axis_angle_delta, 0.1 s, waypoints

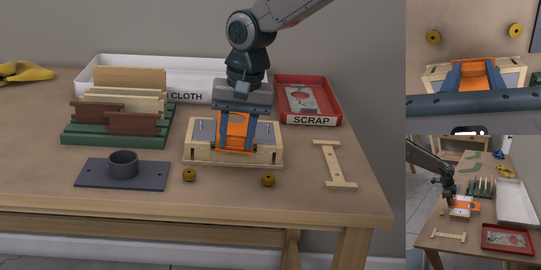R 538 130 70, 3 6 -100, 34 94 7, 39. Camera -186 422 496, 84 -26 -47, -29 -96 2

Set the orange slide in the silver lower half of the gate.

position: 0.0 0.0 -0.3; rotation: -0.96 0.29 0.01 2.5; gripper: 2.9
